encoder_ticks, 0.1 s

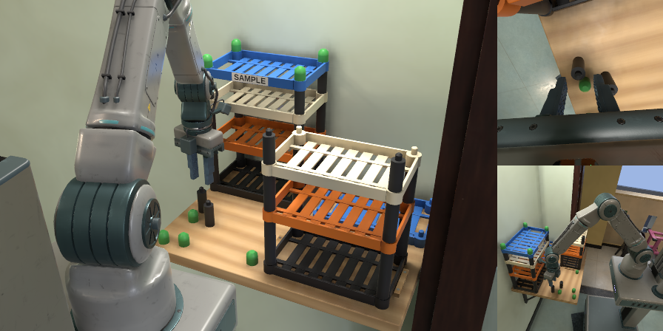R joints -12 42 2 103 -2 36 31, 535 123 857, 0 0 -100, -27 -96 0, 35. Torso joints 523. Base. Camera -438 -396 1473, 81 33 -47, 37 -93 -3
1907,2526,2071,3223,2025,2459,2403,35,523,0,0,2048

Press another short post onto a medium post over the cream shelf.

1905,2534,2071,3221,2026,2450,2405,35,523,0,0,2048
